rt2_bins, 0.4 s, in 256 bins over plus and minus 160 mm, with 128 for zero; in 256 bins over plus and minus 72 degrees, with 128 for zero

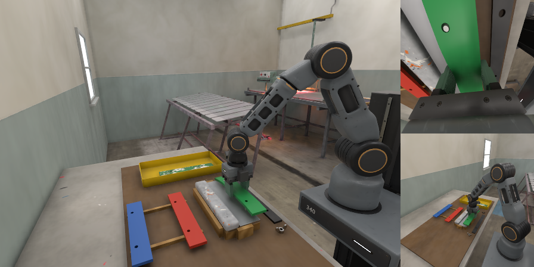R 400 -176 983, -1 0 -100, -100 -1 1, 50. Base. Camera 746 401 1404, -33 -89 -30, -93 36 -3

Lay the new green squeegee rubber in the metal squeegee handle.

0 128 128 118 128 128 128 120 128 128 128
